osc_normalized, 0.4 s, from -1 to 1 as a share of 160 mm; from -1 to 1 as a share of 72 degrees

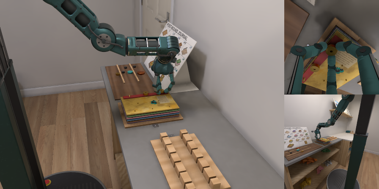R 551 24 77, 0 0 -100, 10 -99 0, 23, tips 0 -20 153, 17 10 152, -18 10 152. Base. Camera 212 -948 630, 21 84 -49, 97 -25 0

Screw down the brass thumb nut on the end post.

[-0.001, 0.002, 0.001, -0.002, -0.004, -0.052, 0.94, 0.000, 0.061, -0.030, -0.074, -0.040, -0.042, 0.064, -0.040, -0.041, 0.000, 0.000, 0.000]
